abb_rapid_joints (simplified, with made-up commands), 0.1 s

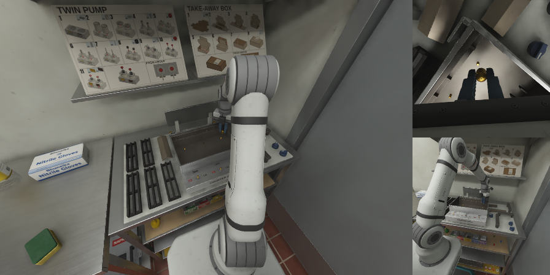R joints 21 26 100 0 55 -156, 558 -188 1010, -1 0 -100, -69 -72 1, 17. Torso joints 505. Base. Camera 2 121 1542, 68 -25 -68, -35 -94 0
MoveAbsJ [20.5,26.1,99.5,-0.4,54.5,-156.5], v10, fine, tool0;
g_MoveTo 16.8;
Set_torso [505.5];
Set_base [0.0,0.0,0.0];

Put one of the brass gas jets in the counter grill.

MoveAbsJ [19.9,27.3,100.1,-0.4,52.8,-161.2], v150, fine, tool0;
g_MoveTo 0.4;
Set_base [0.1,0.0,0.0];
